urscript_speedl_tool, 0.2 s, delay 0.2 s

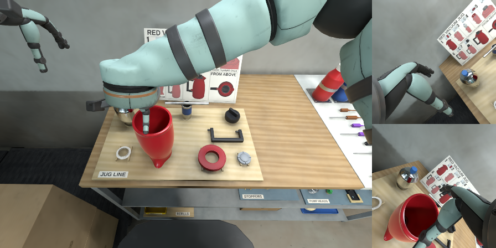R -95 335 299, 0 100 0, 0 0 100, 81, tips 12 -31 89, 17 110 89, 3 110 90. L -301 206 358, 0 100 0, 0 0 -100, 81, tips 13 10 103, 18 -89 104, 3 -89 105. Base. Head 0 48. Camera 1419, 0 79 61, 100 0 0

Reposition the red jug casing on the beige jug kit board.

speedl(in_tool([-0.001, 0.004, 0.086, 0.00, 0.00, 0.00]), a=5) # right
rq_move(0) # right
set_thumb([0.000, 0.000, 0.000]) # right
set_index([0.000, 0.000, 0.000]) # right
set_middle([0.000, 0.000, 0.000]) # right
speedl(in_tool([0.000, 0.000, 0.000, 0.00, 0.00, 0.00]), a=5) # left
rq_move(0) # left
set_thumb([0.000, 0.000, 0.000]) # left
set_index([0.000, 0.000, 0.000]) # left
set_middle([0.000, 0.000, 0.000]) # left
set_base([0.000, 0.000, 0.00])
set_head([0.00, 0.00])
